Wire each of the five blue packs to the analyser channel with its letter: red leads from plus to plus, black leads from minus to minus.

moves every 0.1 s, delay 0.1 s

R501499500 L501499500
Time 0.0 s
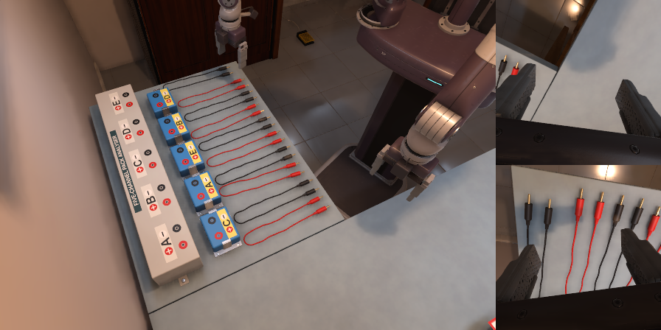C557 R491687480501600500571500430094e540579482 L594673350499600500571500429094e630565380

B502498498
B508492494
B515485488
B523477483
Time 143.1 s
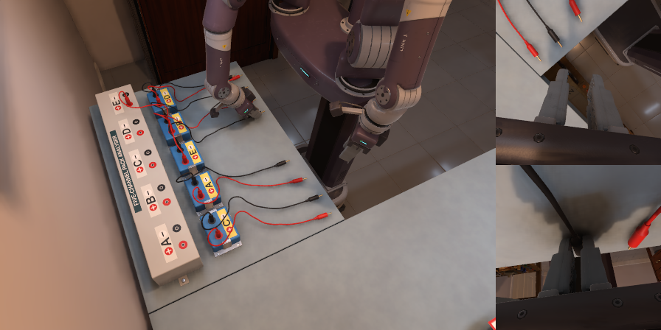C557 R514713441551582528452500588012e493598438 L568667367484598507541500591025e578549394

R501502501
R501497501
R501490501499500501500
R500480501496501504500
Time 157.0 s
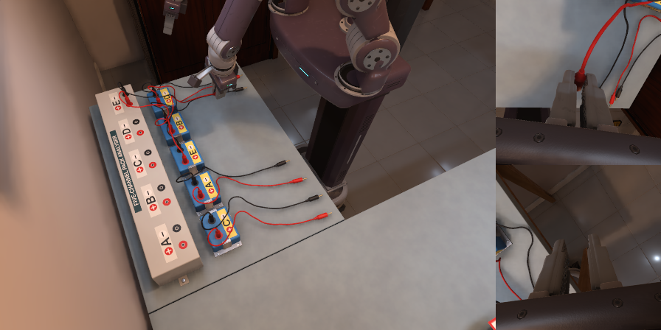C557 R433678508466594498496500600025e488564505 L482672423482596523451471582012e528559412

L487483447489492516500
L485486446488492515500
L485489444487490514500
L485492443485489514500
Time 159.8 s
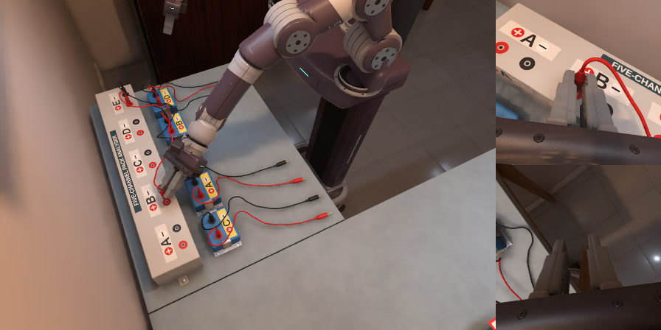C557 R433678508466594499496500600025e489564505 L451683346448558437423500564012e527599397

hold
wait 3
L502498499
hold
hold
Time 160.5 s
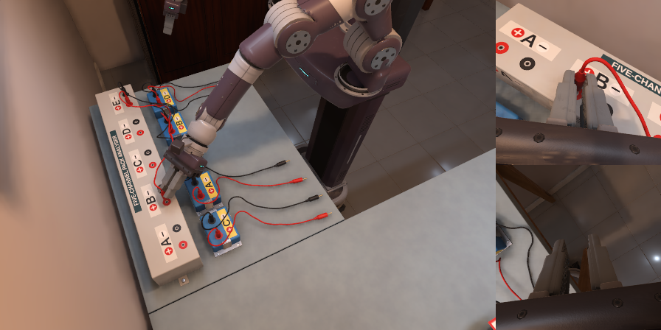C557 R433678508466594499496500600025e489564505 L451683346447558437423500564012e527599397

hold
L500501500
L500504501
L500505501
L501505500
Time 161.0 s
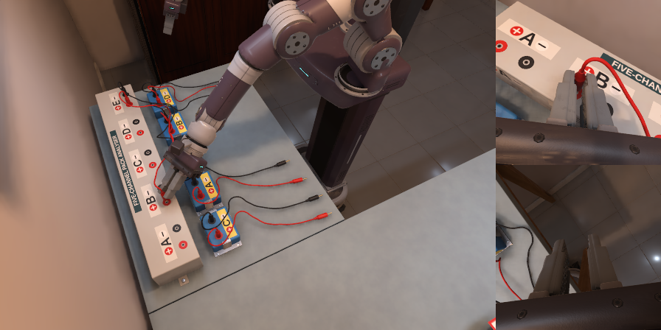C557 R433678508466594499496500600025e489564505 L451684346448558437423500564012e526599397

L502506500
L502508500
L501511500
L501514500
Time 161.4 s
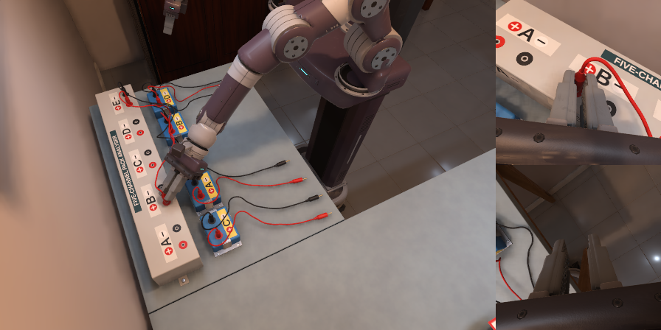C557 R433678508466594499496500600025e489564505 L451687346447557437423500564012e526602396

L501515500
L501519500
L502516500
hold
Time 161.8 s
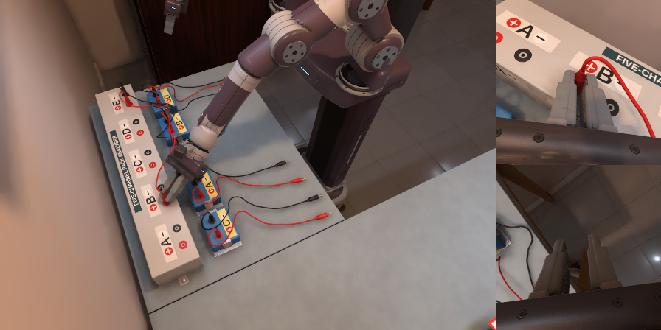C557 R433678509466594498496500600025e488564505 L451689346446554435423500564012e525605396

hold
hold
L502508500
L503501500
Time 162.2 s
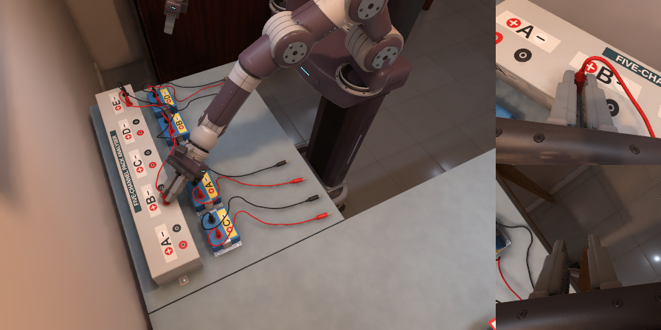C557 R433678509466594498496500600025e488564505 L451689346446554435423500564012e525606397

L503500500
L502499500501500499513
hold
hold
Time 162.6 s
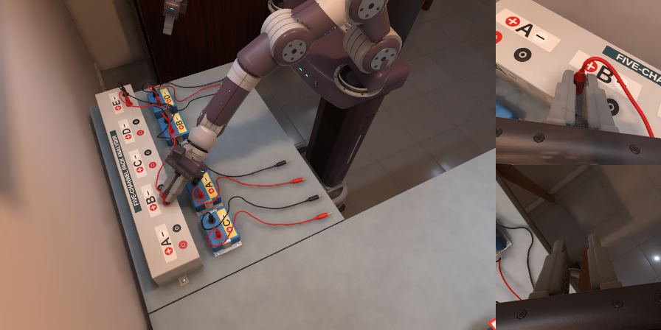C557 R433678508466594499496500600025e488564505 L451689346447557437423500564025e525604396

hold
L502499500
L506494505
L511487511
L515480516
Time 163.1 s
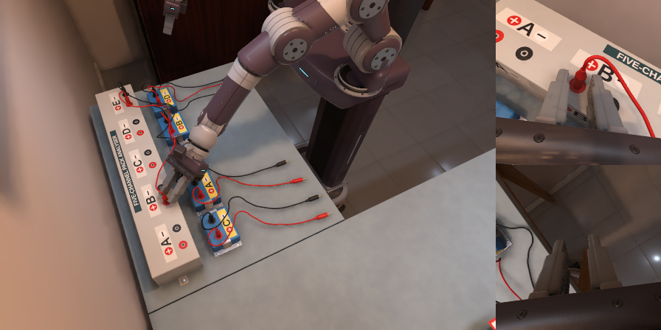C557 R432678508466594499496500600025e489564505 L452688347447557437423500564025e526602397

L516478519501500500500
L510484516507504499500
L500492514513509498500
L492497521517512497500
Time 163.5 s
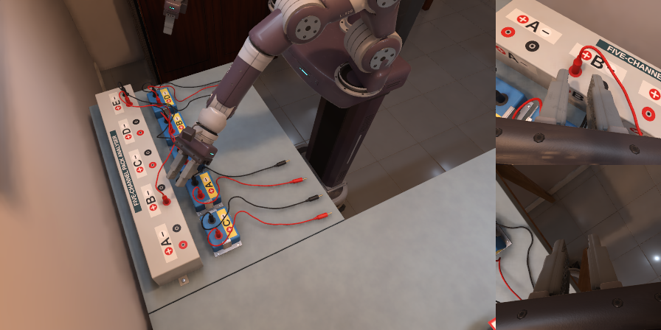C557 R433678508466594498496500600025e489564505 L457679354446560441425498566025e532593401

L486497531519513496500
L484497543519512495500
L484497552519512494500
L487498557518512493500
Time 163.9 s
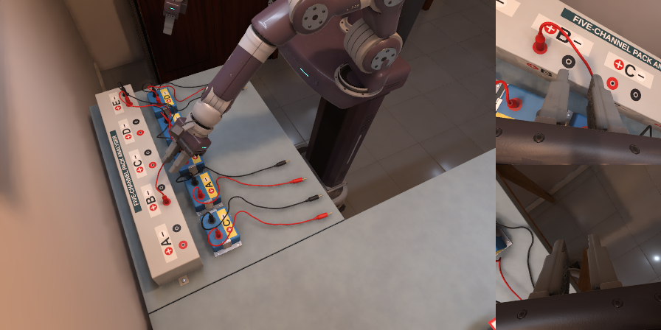C557 R433678508466594499496500600025e488564505 L452678367441575469437483576025e532586399

L492500557517511492500
L499501558516511491500
L506502558516511491500
L512502557515510490500
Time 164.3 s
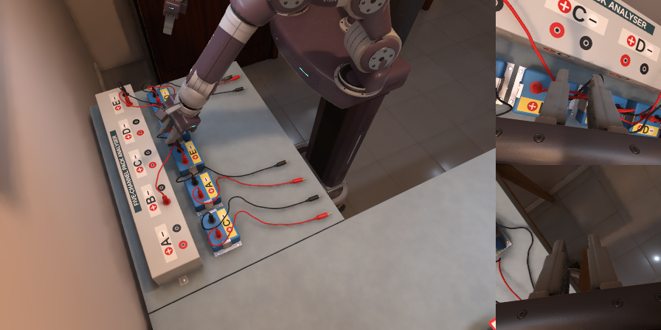C557 R433678508466594499496500600025e489564505 L447678392448586498448470580025e522576402

L517503556514510488500
L521505555513510487500
L524505553512509487500
L526506551511508487500
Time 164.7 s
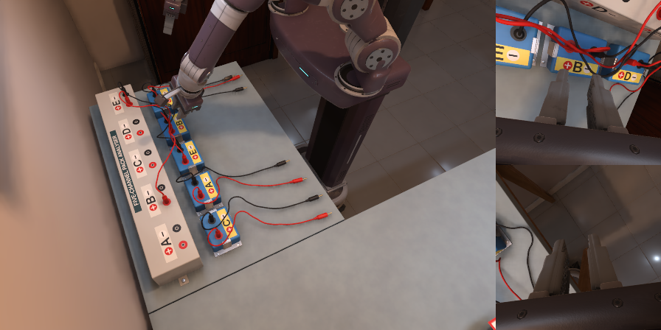C557 R433678508466594499496500600025e489564505 L454680417465591523453462580025e517574407

L528507550510508487500
L529507549508508486500
L530509548506508486500
L531510547505508486500
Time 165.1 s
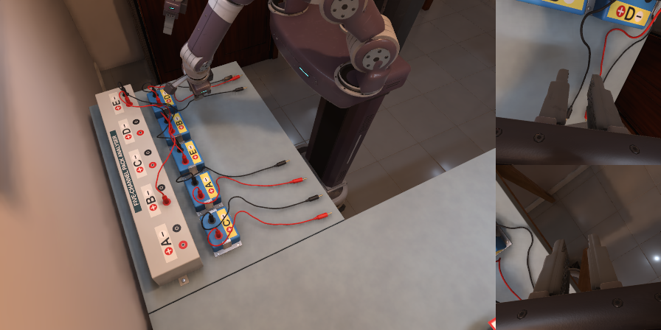C557 R433678508466594499496500600025e489564505 L465683439487591538455460580025e515576415

L531511545504507485500
L532513543502507484500
L533515542500507485500
L533518539497507485500
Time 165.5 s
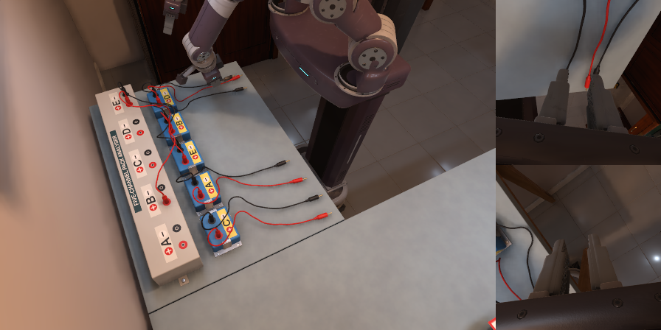C557 R433678508466594499496500600025e489564505 L478689459512590543456466583025e512582426

L531520533494507485500
L524521515491507487500
L517522498489506489500
L510519490489504492500
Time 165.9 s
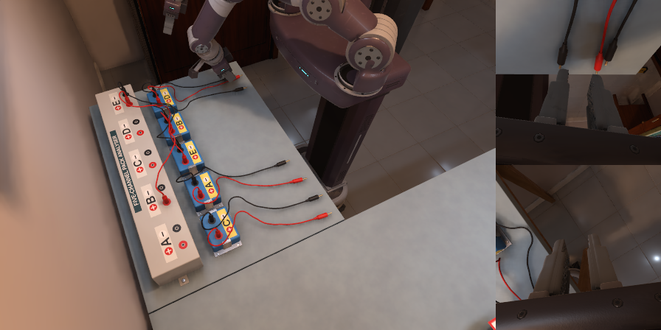C557 R433678508466594499496500600025e489564505 L490698473535588532459484590025e509592439

L505514489489504496500
L502507494493502499500
hold
hold
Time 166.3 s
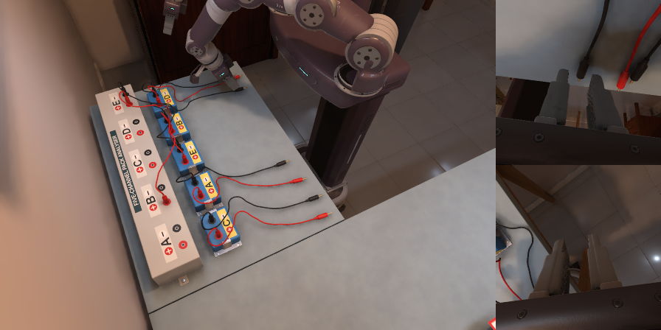C557 R433678508466594499496500600025e489564505 L493704469544588517463500593025e508600442

hold
L507505504502501497497
L513510508503501493500
L512513507503501492500
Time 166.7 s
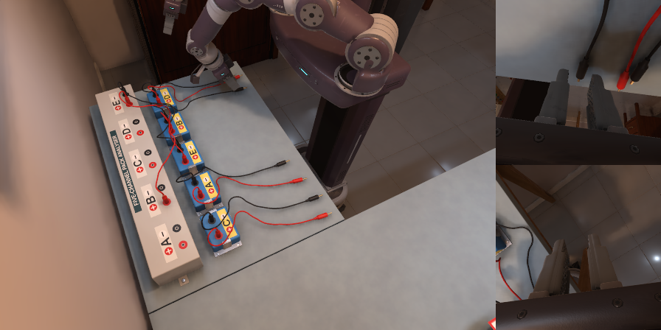C557 R433678508466594499496500600025e489564505 L494705470545587518464500593022e508601443

L507513504503501493500
L504511502
L502508500
L501504500
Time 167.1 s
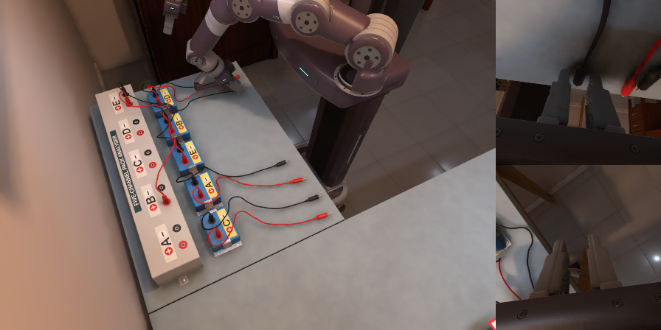C557 R433678508466594499496500600025e489564505 L497711472554582520465500594022e506610443

L501502500500500500478
hold
hold
hold
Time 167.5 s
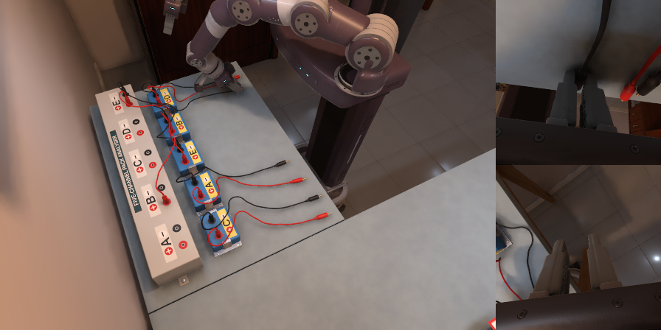C557 R433678508466594499496500600025e489564505 L497712472554582520465500594011e506612443

L502499499
L502495499
L501488499500499501500
L501478498501498505500
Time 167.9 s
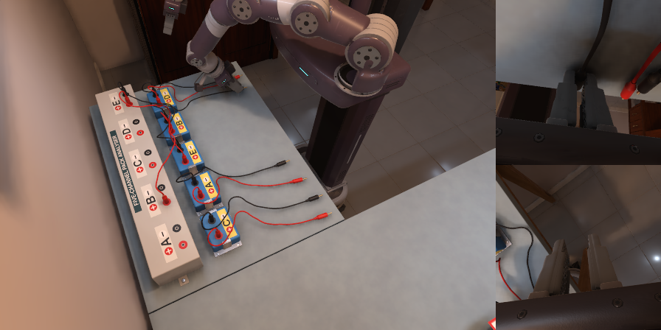C557 R433678508466594499496500600025e489564505 L497711472554582520465500594011e506611443

L500471495502497510500
L499464489502496514500
L496459482502495517500
L494459474501494518500
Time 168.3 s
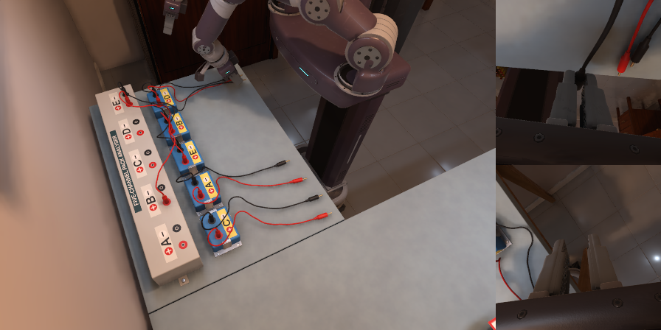C557 R433678508466594498496500600025e489564505 L496697469537589525460491591011e510593440

L492462467500494518500
L490466463499495517500
L488469460497496516500
L487472457496495516500
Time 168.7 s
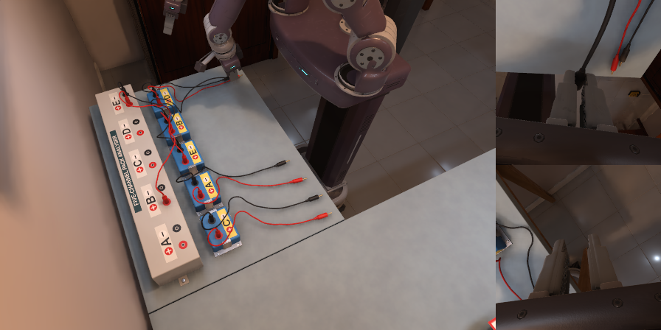C557 R433678508466594498496500600025e488564505 L491681454510596527456479588011e521570430

L487475455496495515500
L486478453495495515500
L486481452493495515500
L486483451492495514500
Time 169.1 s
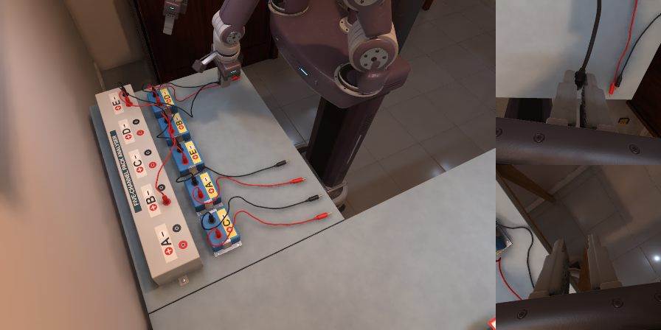C557 R433678508466594498496500600025e488564505 L485671434485597521455474585011e532559419

L484485450492495514500
L483488449492495514500
L484490447490495514500
L484492446489494514500
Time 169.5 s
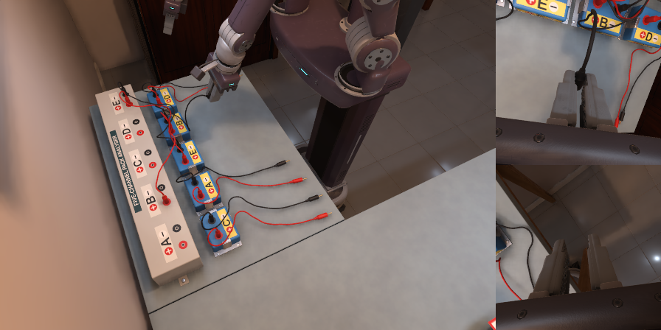C557 R433678508466594498496500600025e488564505 L478665412464593508454475585011e539555411

L483494446488494514500
L482498446486493514500
L483501447484492514500
L483505452483492514500
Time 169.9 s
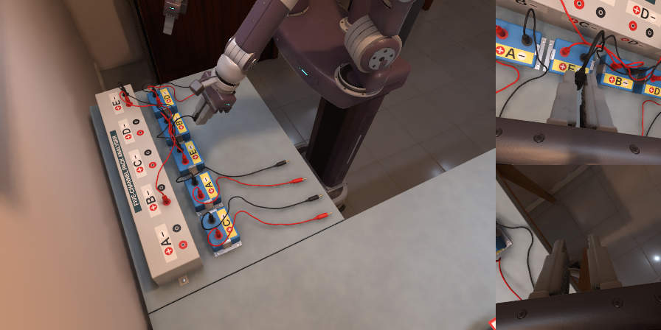C557 R433678508466594498496500600025e488564505 L470663389446583487450481585011e545561406

L485508459482492513500e493528497
L488510469483492511500e483522498
L490512478485493509500e480522500
L492512486487494507500e481522502
